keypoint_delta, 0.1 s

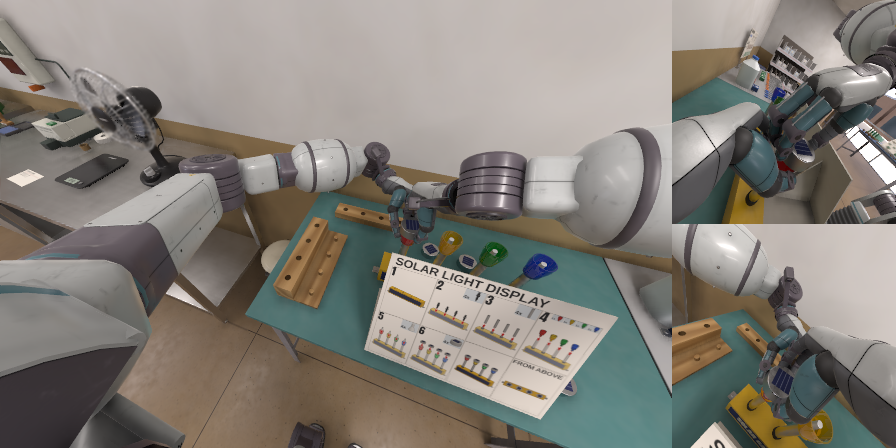R 201 430 371, -2 100 0, 4 0 100, 48, tips 20 23 153, 34 94 154, 8 89 153. L 198 468 382, -14 44 -89, -99 0 15, 22, tips 21 -28 153, 23 -85 155, 9 -56 79. Base. Camera 692, 0 75 66, 100 0 0

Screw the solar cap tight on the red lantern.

R496500498482500522526500478t504525495i498486498m500489497 L500500501515500498485500503t503473493i504524493m500501501 B500500500
